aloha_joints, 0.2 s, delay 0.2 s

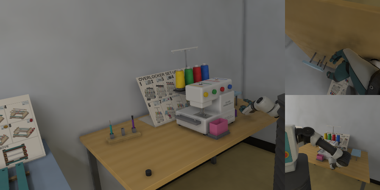R joints -49 47 98 -40 -65 -43, 158 -629 804, 28 -94 22, 15 -18 -97, 34, tips 15 22 125, 24 72 126, 6 72 125, -10 41 66, -21 39 60. Torso joints 332. Base. Camera 509 822 1277, 22 -94 -25, -97 -20 -10
[-0.856, 0.824, 1.706, -0.690, -1.132, -0.752, 0.36, 0.015, 0.022, 0.125, 0.024, 0.072, 0.126, 0.006, 0.072, 0.125, -0.010, 0.041, 0.066, -0.021, 0.039, 0.060, 0.332, 0.000, 0.000, 0.000]

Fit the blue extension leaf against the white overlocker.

[-0.710, 0.991, 1.457, -0.459, -0.906, -0.831, 0.36, 0.015, 0.022, 0.124, 0.024, 0.072, 0.126, 0.007, 0.072, 0.125, -0.010, 0.041, 0.066, -0.021, 0.039, 0.060, 0.332, 0.000, 0.000, 0.000]
